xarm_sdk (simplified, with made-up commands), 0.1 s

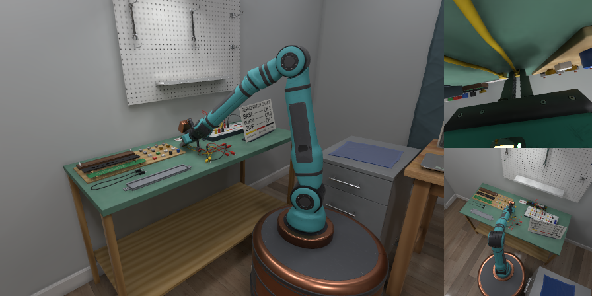R 767 186 766, 81 6 -58, -7 100 0, 10. Base. Camera -418 1000 1252, 68 -65 -34, -70 -72 -2
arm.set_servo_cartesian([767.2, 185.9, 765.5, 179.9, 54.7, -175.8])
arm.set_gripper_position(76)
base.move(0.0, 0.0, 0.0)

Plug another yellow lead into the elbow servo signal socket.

arm.set_servo_cartesian([764.0, 187.2, 774.7, 180.0, 55.6, -175.7])
arm.set_gripper_position(54)
base.move(0.1, 0.0, 0.0)
